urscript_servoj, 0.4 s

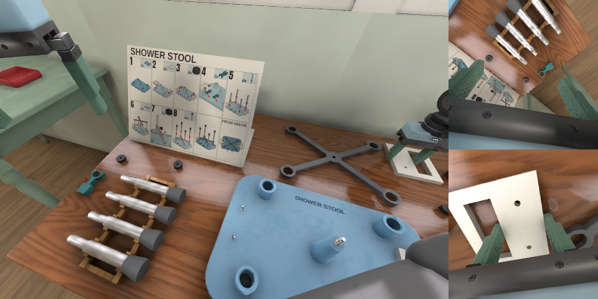R joints 111 84 -83 76 90 -82 24, 448 -653 13, -1 -1 -100, 53 85 -2, 58. L joints 156 35 -89 98 -63 104 -114, 486 162 306, 0 0 -100, 0 100 0, 110. Torso joints 246. Base. Camera 239 -19 445, 65 -16 -74, -24 -97 0
servoj([1.9354, 1.4669, -1.4504, 1.3316, 1.5678, -1.4254, 0.4176]) # right
rq_move(121) # right
servoj([2.7268, 0.6179, -1.5512, 1.7076, -1.0997, 1.8176, -1.9879]) # left
rq_move(0) # left
set_torso([0.246])
set_base([0.000, 0.000, 0.0000])

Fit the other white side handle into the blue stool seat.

servoj([1.9553, 1.4817, -1.4284, 1.3726, 1.5573, -1.4574, 0.3920]) # right
rq_move(146) # right
servoj([2.7271, 0.6199, -1.5509, 1.7095, -1.0993, 1.8175, -1.9878]) # left
